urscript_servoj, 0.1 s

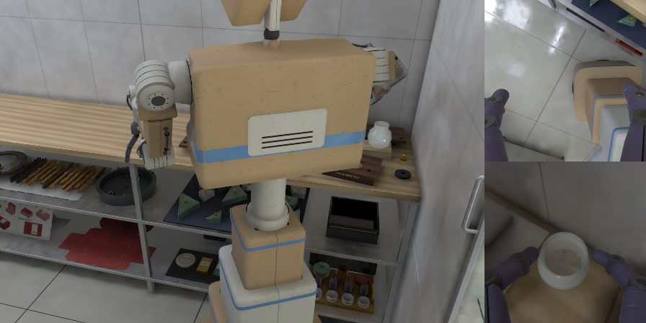R joints 71 47 -123 40 1 12 -158, 593 -558 84, 71 0 -70, 0 -100 0, 60, tips 0 -38 146, 0 38 147. L joints 26 1 6 90 -4 -115 88, 428 310 102, 0 0 -100, 0 -100 0, 126, tips 0 75 146, 0 -74 147. Torso joints 567. Base. Camera -951 331 838, 84 -23 -49, -26 -97 0
servoj([1.2339, 0.8264, -2.1449, 0.7029, 0.0103, 0.2011, -2.7659]) # right
rq_move(135) # right
set_thumb([0.000, -0.038, 0.146]) # right
set_index([0.000, 0.038, 0.147]) # right
servoj([0.4458, 0.0125, 0.1086, 1.5794, -0.0773, -2.0131, 1.5366]) # left
rq_move(0) # left
set_thumb([0.000, 0.075, 0.146]) # left
set_index([0.000, -0.074, 0.147]) # left
set_torso([0.567])
set_base([0.000, 0.000, 0.0000])

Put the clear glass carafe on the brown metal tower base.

rq_move(153) # right
set_thumb([0.000, -0.034, 0.146]) # right
set_index([0.000, 0.034, 0.147]) # right
set_base([0.000, 0.000, 0.0004])
